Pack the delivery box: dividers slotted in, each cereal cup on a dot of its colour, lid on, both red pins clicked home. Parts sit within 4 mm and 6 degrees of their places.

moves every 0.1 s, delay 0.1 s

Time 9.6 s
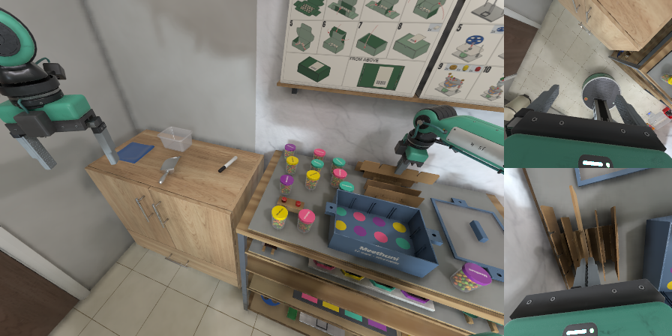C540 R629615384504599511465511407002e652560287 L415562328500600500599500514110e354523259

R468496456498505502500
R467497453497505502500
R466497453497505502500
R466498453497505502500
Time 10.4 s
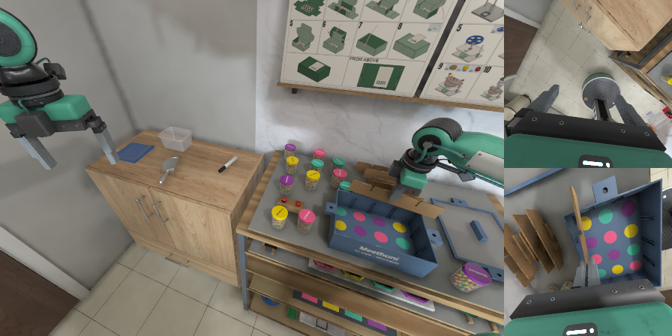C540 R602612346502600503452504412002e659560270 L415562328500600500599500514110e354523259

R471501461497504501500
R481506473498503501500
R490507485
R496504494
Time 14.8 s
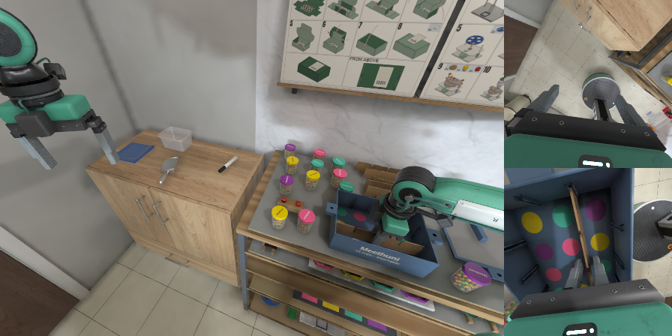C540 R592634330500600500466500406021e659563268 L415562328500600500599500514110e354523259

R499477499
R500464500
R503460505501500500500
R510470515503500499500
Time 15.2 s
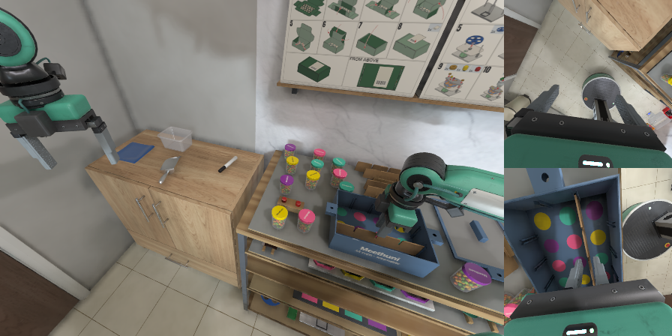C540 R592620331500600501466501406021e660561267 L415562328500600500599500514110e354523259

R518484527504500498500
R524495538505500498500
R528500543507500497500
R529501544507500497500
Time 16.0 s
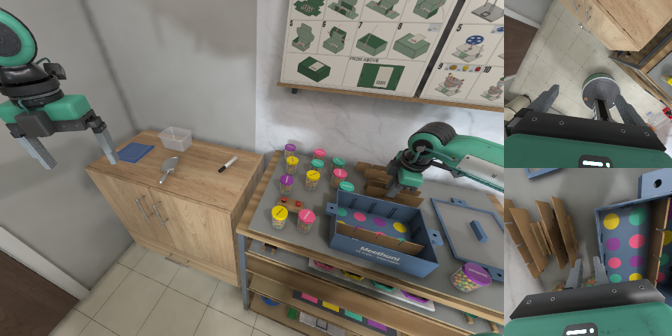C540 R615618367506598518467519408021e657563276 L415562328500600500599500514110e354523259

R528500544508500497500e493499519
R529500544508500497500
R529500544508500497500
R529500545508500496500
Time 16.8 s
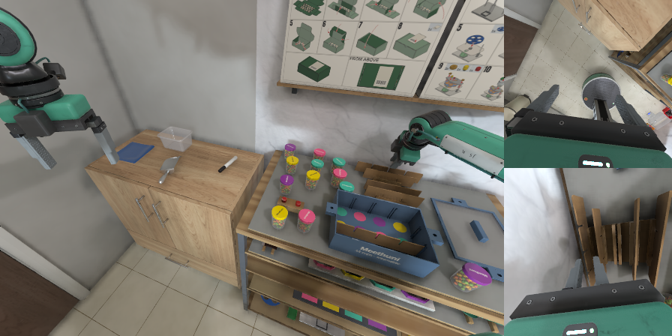C540 R637621403512593534468536412021e648565293 L415562328500600500599500514110e354523259

R504511506497500501500
hold
R500500499
hold
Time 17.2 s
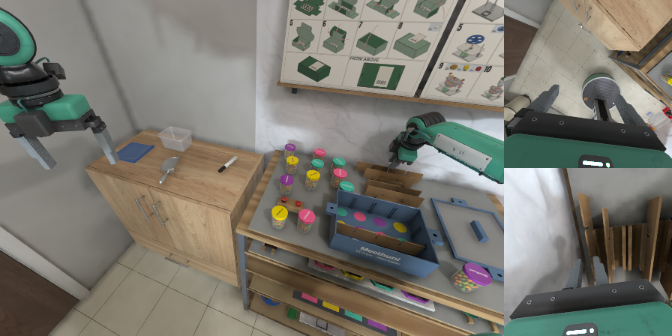C540 R638624405511594531468533411021e646566296 L415562327500600500599500514110e354523259

hold
hold
R499503499496500501500
R500508498492500503500
R500514499487500505500
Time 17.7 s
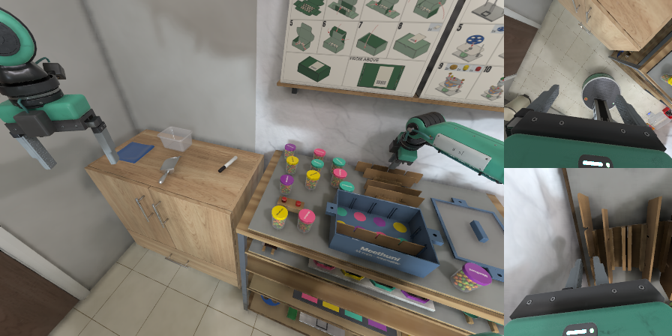C540 R638625405510596527468529410021e644566299 L415562328500600500599500514110e354523259

R501519499484500506500
R499518499486500505500
R499512499491500503479
R499505498496500501500
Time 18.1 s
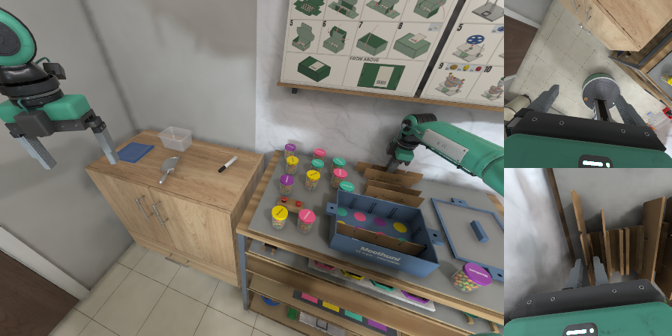C540 R639634405502600507466507406021e636569309 L415562327500600500599500514110e354523259

hold
hold
R500497499
R499490499502500499500
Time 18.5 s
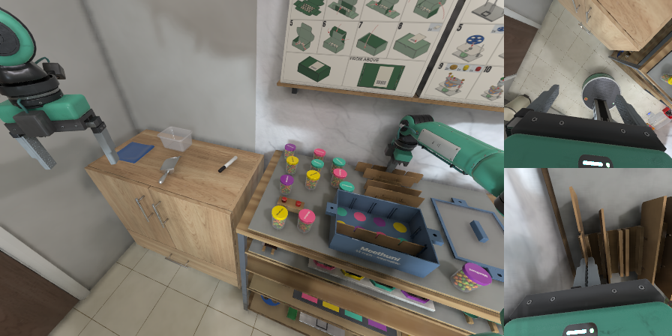C540 R639634405502600505466505406002e635569309 L415562327500600500599500514110e354523259

R499483498506500498500
R500479498514500495500
R500476497521500492500
R498470496521500493500
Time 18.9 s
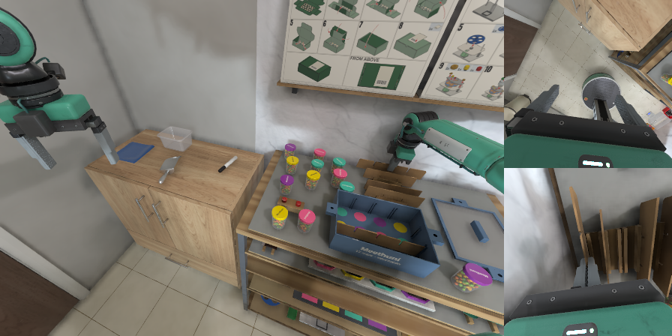C540 R639627405508598519467521408002e644566299 L415562327500600500599500514110e354523259

R495466494516500495500
R488473485508501498500
R480483474500503501500
R474491463495504504500e508494486
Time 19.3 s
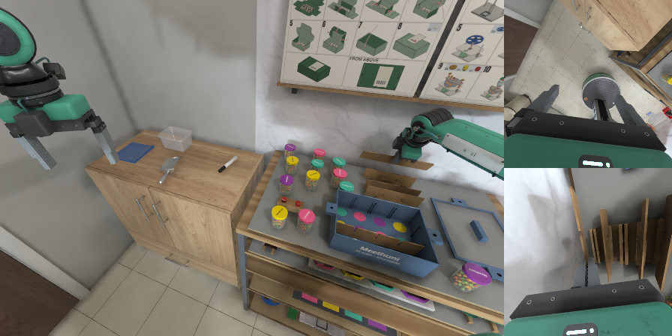C540 R635616400514592538467540414002e651563288 L415562328500600500599500514110e354523259

R470495456492504505500e508493485
R468497453491504505500
R467498452490504505500
R466498453490505505500
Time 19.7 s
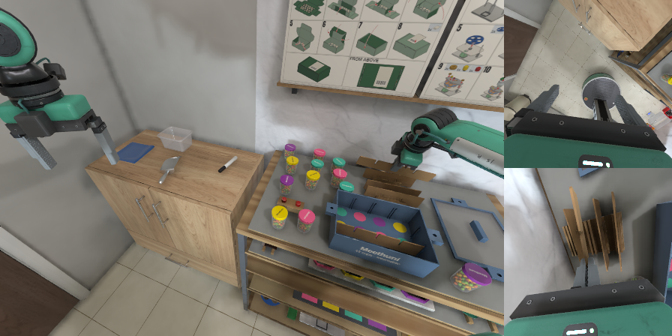C540 R623614382510596527460529413002e655561280 L415562328500600500599500514110e354523259

R466498453490505505500
R467497453490504505500
R467497453490504505500
R468497453489505504500
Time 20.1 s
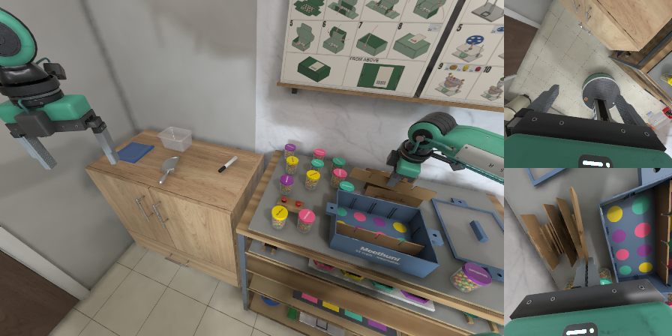C540 R608613361505599513453514413002e657561275 L415562328500600500599500514110e354523259

R469498456490505504500
R477503468493503503500
R487507480495502502500
R494505490
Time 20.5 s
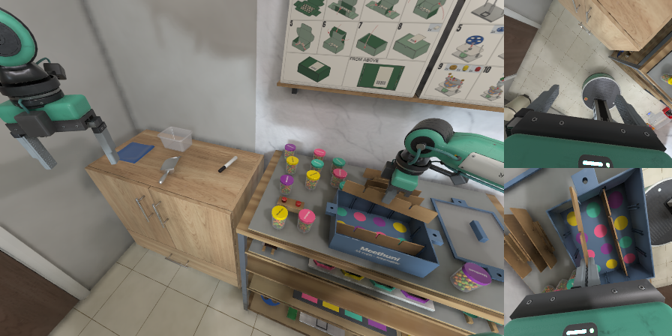C540 R598613346501600502447502415002e658561274 L415562328500600500599500514110e354523259

hold
hold
hold
hold
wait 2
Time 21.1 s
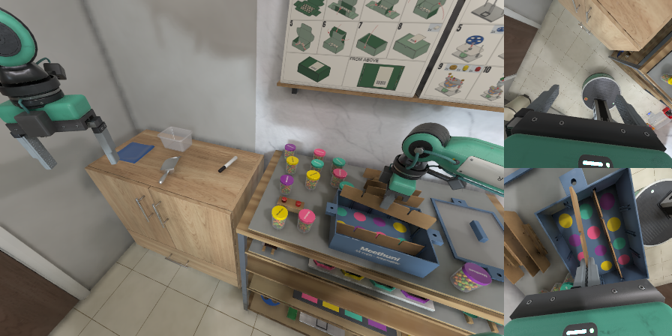C540 R597614344500600500447500415002e657561274 L415562328500600500599500514110e354523259

R500506499500499500500
R500512498500498500500
R500510498500494500500
R500505499500489501500
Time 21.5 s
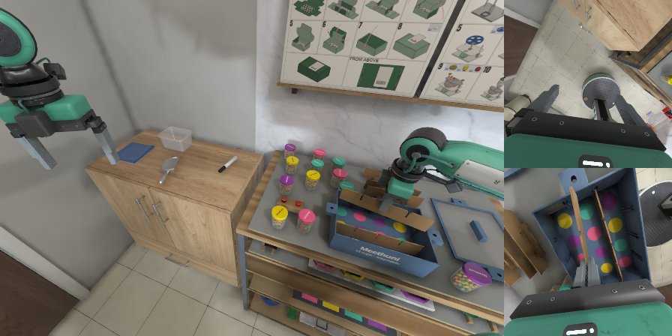C540 R597618344500600500451500413002e657562274 L415562328500600500599500514110e354523259

R500502499500487500500
R500502499500487500500
R499505499500492500500
R499509499
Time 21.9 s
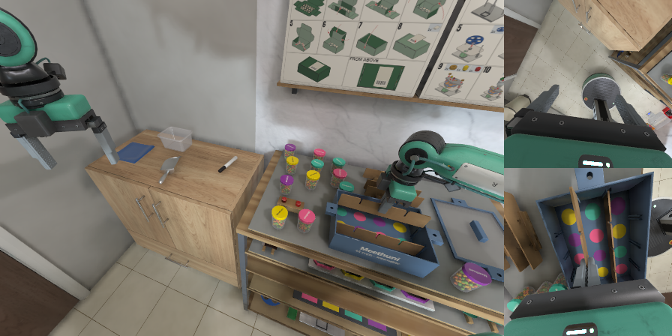C540 R597620344500600500466500406002e658562274 L415562328500600500599500514110e354523259

R499514499
R500520499
R500524498
R500524498
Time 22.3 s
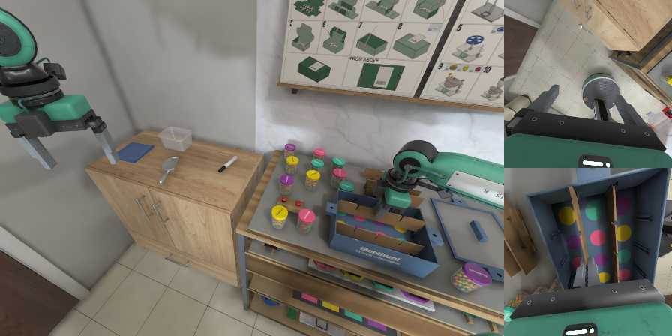C540 R597628344500600500466500406002e657564274 L415562328500600500599500514110e354523259

R500519499
R499512499e499498505
Re499498503
R499500499
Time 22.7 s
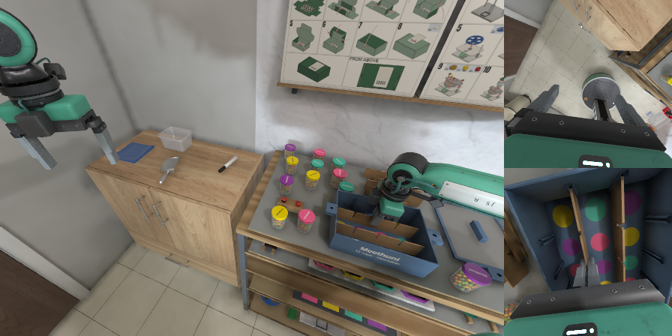C540 R597634344500600500466500406002e657564275 L415563328500600500599500514110e354523259

hold
hold
R500501499500499500519
hold
R500501499
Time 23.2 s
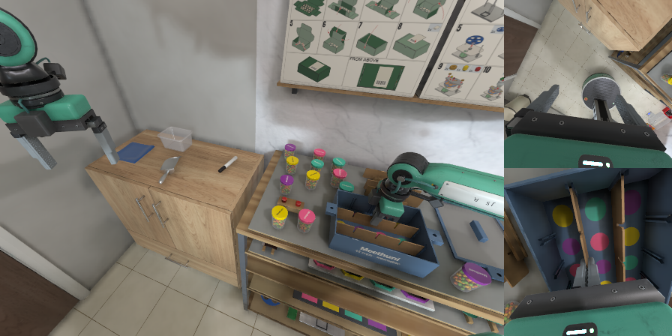C540 R597634344500600500467500406019e657564275 L415562328500600500599500514110e354523259

hold
R500494499
R500485499
R500473499
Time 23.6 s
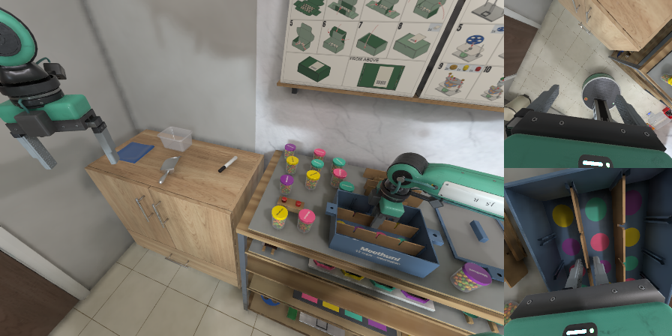C540 R597634344500600500467500406021e657564275 L415562328500600500599500514110e354523259

R500461500
R505462505
R514474513500501500500
R523487523
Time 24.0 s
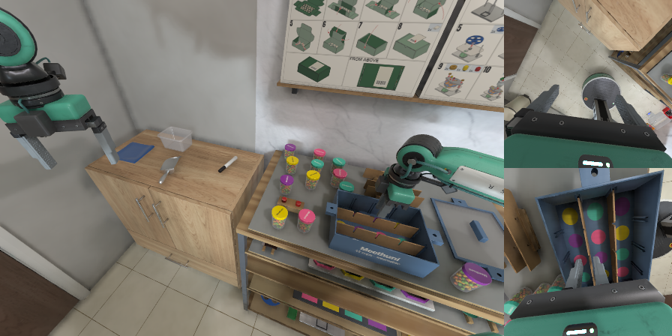C540 R599619346500600500467500406021e657562274 L415562328500600500599500514110e354523259

R530496530
R535501534
R536502535
R534504533
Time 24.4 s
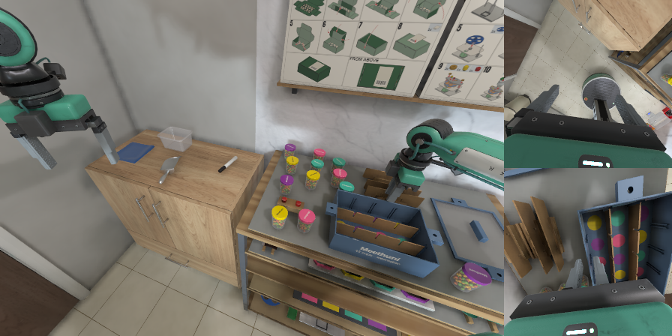C540 R612618360499600499466499406021e656562279 L415562328500600500599500514110e354523259

R530508530e493500518
R522512522
R512513512
R505511504
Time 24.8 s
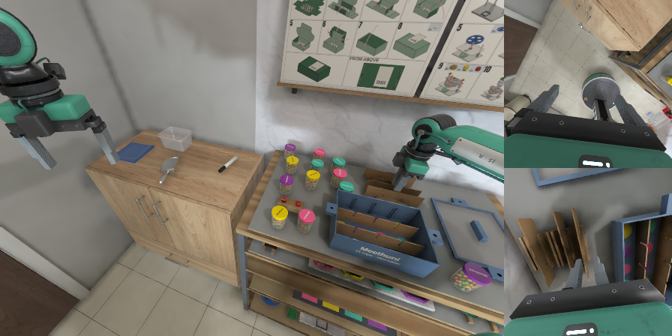C540 R623622372499600499466499406021e653563284 L415562328500600500599500514110e354523259

R501505500
hold
hold
hold
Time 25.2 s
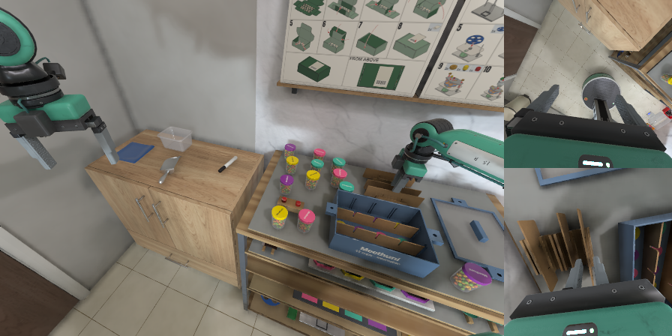C540 R624624372500600500466500406021e653563284 L415562328500600500599500514110e354523259

hold
R499508499
R498518500
R498522500
R499519499500500500479
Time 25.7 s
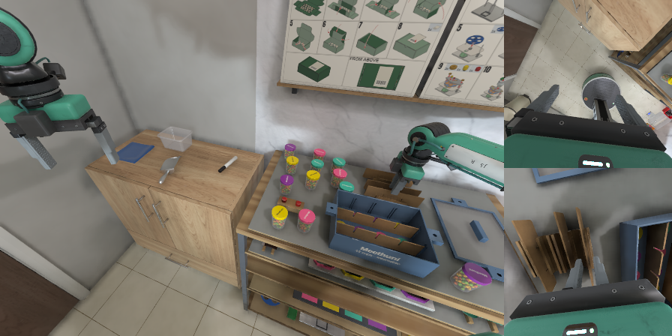C540 R624630373500600500466500406021e653565285 L415562328500600500599500514110e354523259

R500511498
hold
R500501499
R500500499
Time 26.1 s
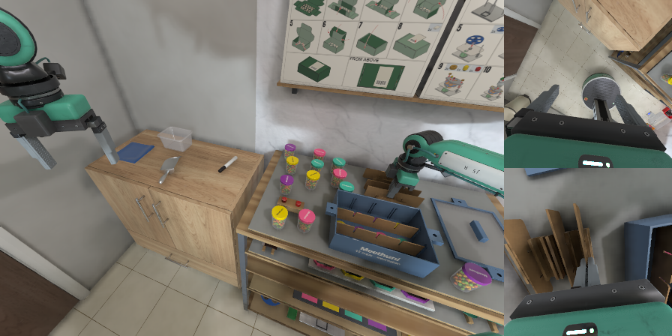C540 R624633373500600500466500406002e653565285 L415562328500600500599500514110e354523259

R500492499
R500481498
R499466495
R496458491500501500500
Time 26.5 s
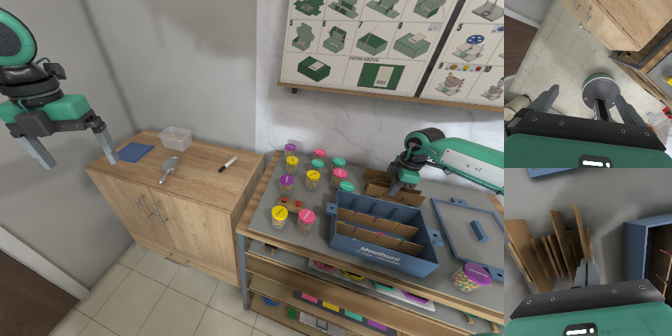C540 R624628372500600500466500406002e653564283 L415562328500600500599500514110e354523259

R493463486500508500500
R492474480500516500500
R490485476500523500500
R489493473500527500500
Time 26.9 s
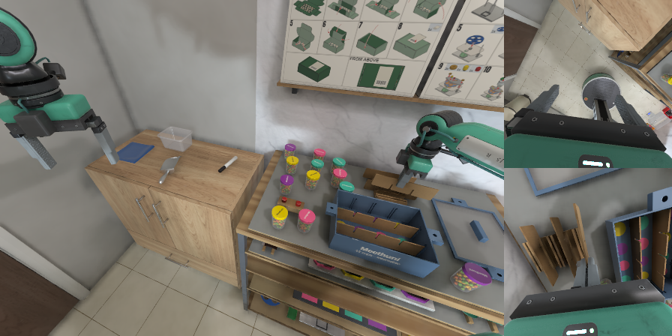C540 R621614366500600500451500413002e656562278 L415562328500600500599500514110e354523259

R488497471500529500500
R488497471500529501500
R488496472500529501500
R488496472499529500500
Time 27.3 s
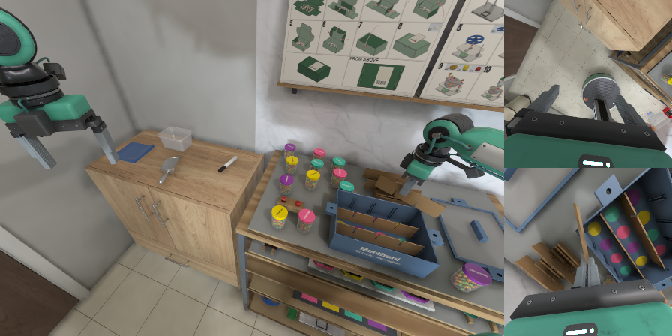C540 R616613354500600500419500442002e659561269 L415562328500600500599500514110e354523259

R488497472499529500500
R488497472500529501500
R488498473500528501500
R489499474500526500500
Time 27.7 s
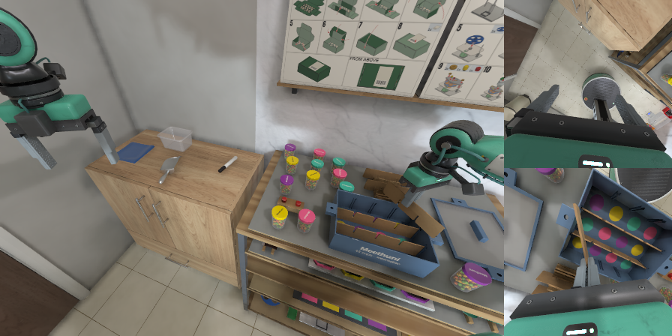C540 R611612342500600500402500482002e661560262 L415562328500600500599500514110e354523259

R492502481499520500500
R495505488499512500500
R497504495500505500500
R499501498
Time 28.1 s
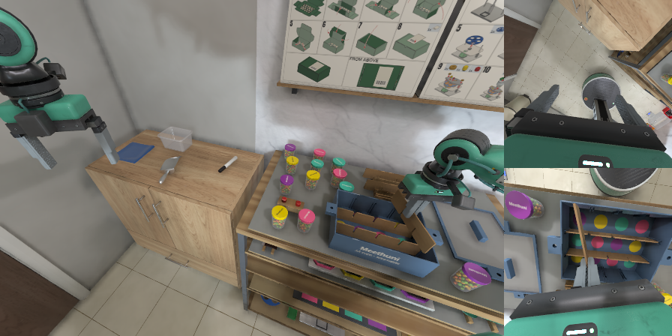C540 R609614335500600499400500508002e661560259 L415562328500600500599500514110e354523259

hold
hold
hold
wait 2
R499506500
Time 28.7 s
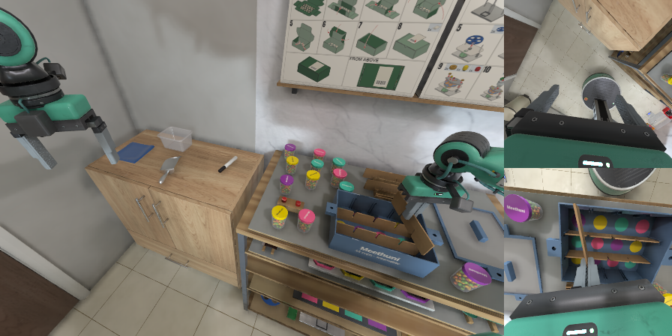C540 R608614335500600500400500508002e661560258 L415562328500600500599500514110e354523259

R499512500500502500500
R500510499500508500500
R501504499500513500500
R501502498500516500500
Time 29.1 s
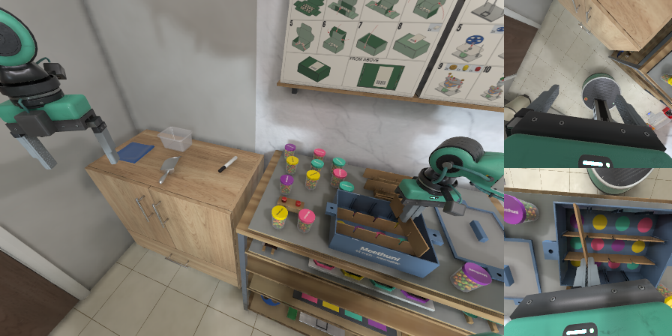C540 R608618335500600499401500516002e661560259 L415562328500600500599500514110e354523259

R501502498500516500500
R500505499500510500500
R500509499
R500515499
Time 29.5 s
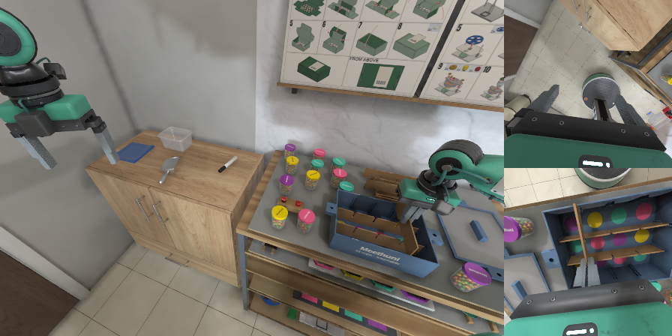C540 R609620335500600499406500533002e661560259 L415562328500600500599500514110e354523259

R500520499
R499524499
R499524499
R500519499
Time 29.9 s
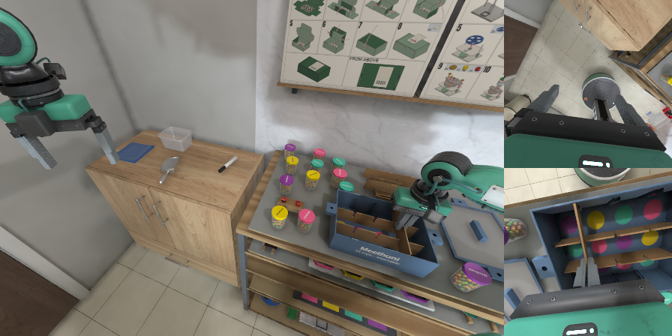C540 R609630335500600499406500533002e661561260 L415562328500600500599500514110e354523259

R500512499
hold
hold
hold
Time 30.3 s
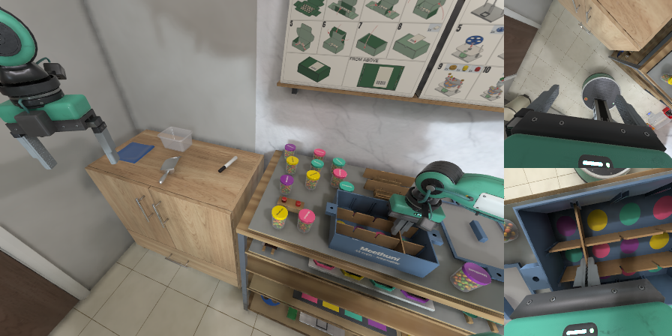C540 R609634335500600499406500533002e661561260 L415562328500600500599500514110e354523260

R500499499
hold
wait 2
R500499499500500500519
hold
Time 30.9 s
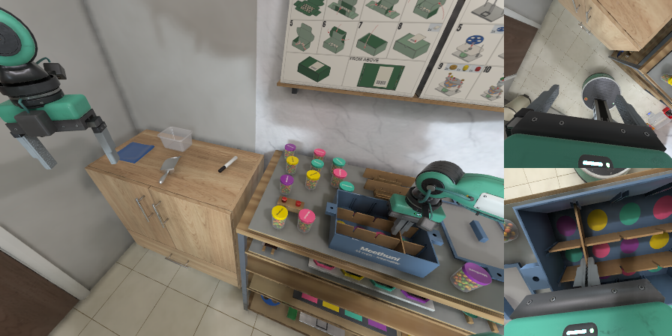C540 R609633335500600499406500534014e661561260 L415562328500600500599500514110e354523259

hold
R499499499
hold
R499492499
R499484499
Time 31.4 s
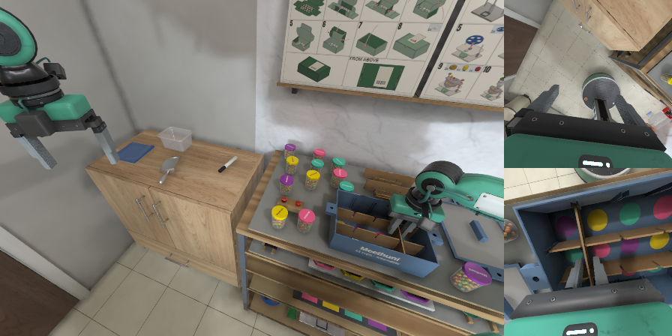C540 R609632335500600499406500533021e661561260 L415562328500600500599500514110e354523259

R499471499
R500461500501499499500
R503466507500492499500
R507478516500483500500
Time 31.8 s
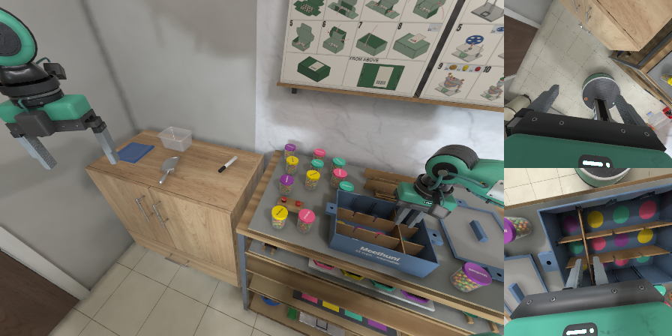C540 R610619336500600500404500529021e661560260 L415562328500600500599500514110e354523260

R510490524500476500500
R511497529500472500500
R512501529500470500500
R512501529500470500500
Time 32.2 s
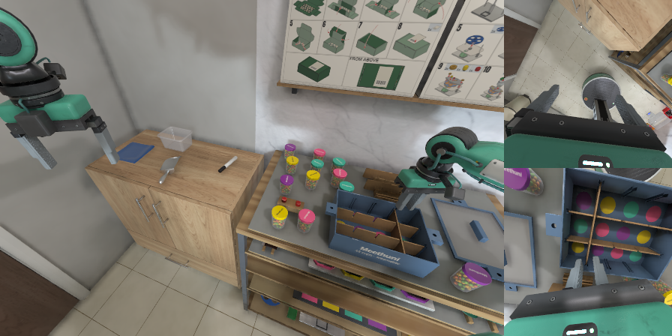C540 R614617348500600499401500488021e659562267 L415562328500600500599500514110e354523259

R512500529501470499500
R511500530501470499500
R511501530500470500500
R512501529500470500500e492500523
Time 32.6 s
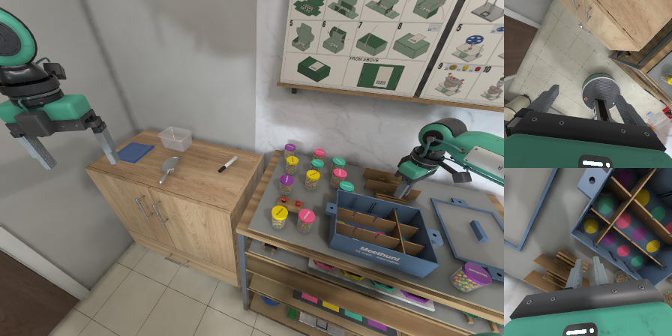C540 R619618362500600499416499446021e656564277 L415562328500600500599500514110e354523259

R512500529501471499500e491499522
R512499529501471499500e490504522
R511503528500471500500e489504523
R511507527500472500500e488505523
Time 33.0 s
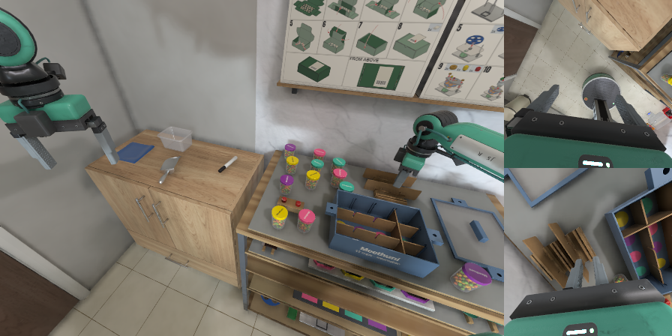C540 R625619375500600499447499415021e652565286 L415562328500600500599500514110e354523259

R508510520501480499500
R504513510501489499500
R501509502501495500500
R500503499
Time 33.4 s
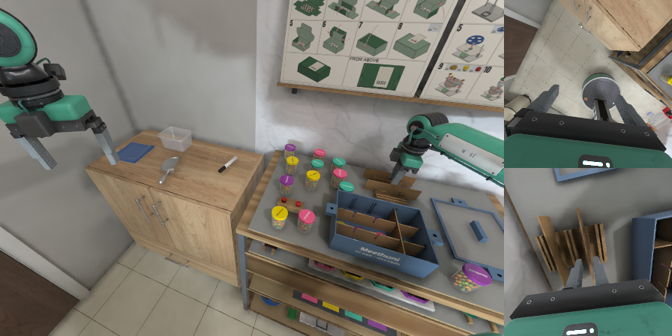C540 R627624381500600500466500406021e650567290 L415563327500600500599500514110e354523259

hold
hold
hold
R500508499
R500518499
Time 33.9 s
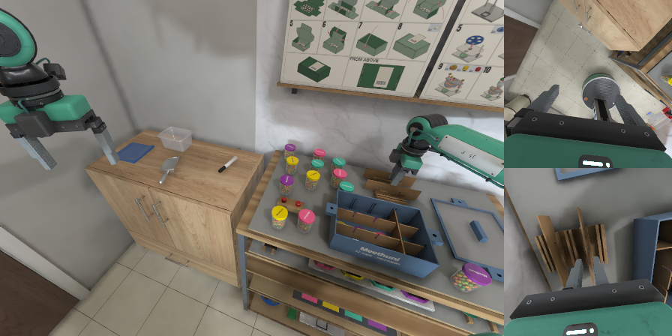C540 R627625381500600500466500406021e650567290 L415563328500600500599500514110e354523259

R500522499499500500500
R499520499500500500479
R499512499
hold
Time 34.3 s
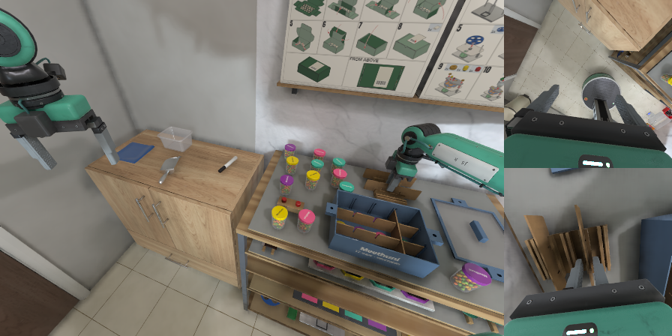C540 R627634381500600500466500406003e649569291 L415563328500600500599500514110e354523259

hold
R500498499
R499490499
R499479498
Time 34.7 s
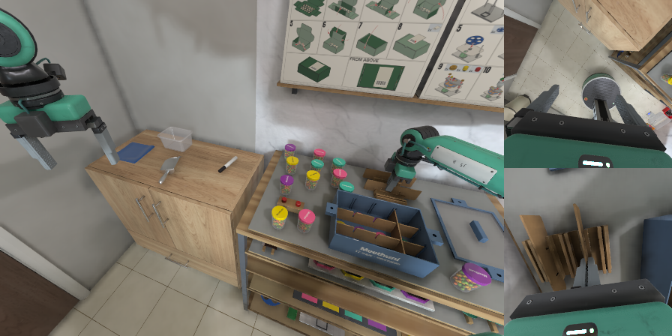C540 R627634381500600500466500406002e649569291 L415563328500600500599500514110e354523259

R498465495
R496457491500502500500
R491463485500508500500
R484475479499515500500
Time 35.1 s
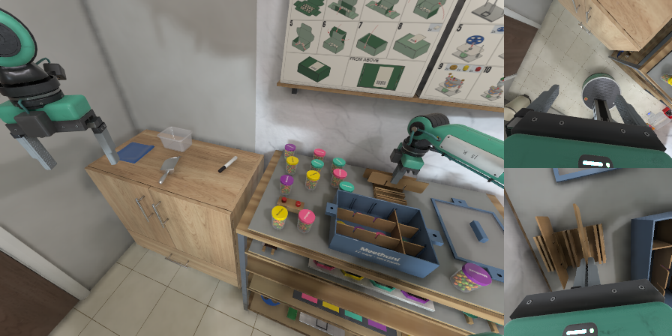C540 R626619379500600500463500407002e651565288 L415563328500600500599500514110e354523259

R479486474499523500500
R475494471500527500500
R475497469500529500500
R474497468500529501500
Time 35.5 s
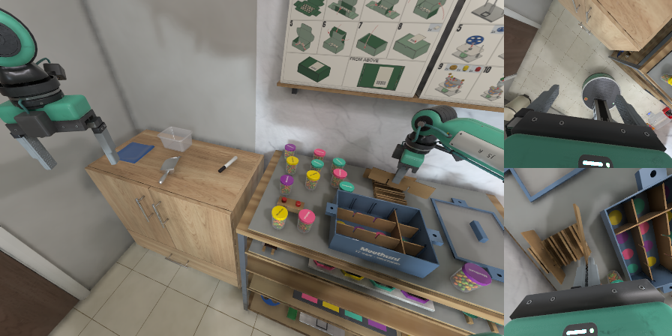C540 R617614367501600500434501425002e654564281 L415563328500600500599500514110e354523259

R474496468500529501500
R474496469500530501500
R474497469499530501500
R474497469499529500500
